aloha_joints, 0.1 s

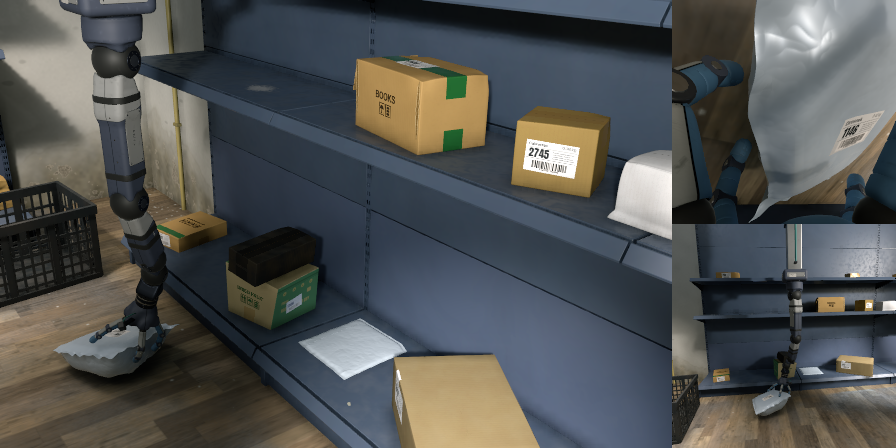R joints -30 -7 37 -22 -33 -36, 2 126 119, -25 23 -94, 23 96 17, 150, tips 0 -54 146, 114 0 129, 0 113 130, -59 -1 147. Torso joints 12. Base. Camera -548 -1646 1217, 53 76 -38, 82 -58 1
[-0.531, -0.128, 0.645, -0.392, -0.584, -0.620, 1.00, 0.000, -0.054, 0.146, 0.114, 0.000, 0.129, 0.000, 0.113, 0.130, -0.059, -0.001, 0.147, 0.012, 0.000, 0.000, 0.000]

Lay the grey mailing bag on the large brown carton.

[-0.607, -0.153, 0.718, -0.410, -0.602, -0.525, 1.00, 0.000, -0.053, 0.145, 0.114, 0.000, 0.129, 0.000, 0.114, 0.128, -0.059, 0.000, 0.147, 0.012, 0.000, 0.000, 0.000]
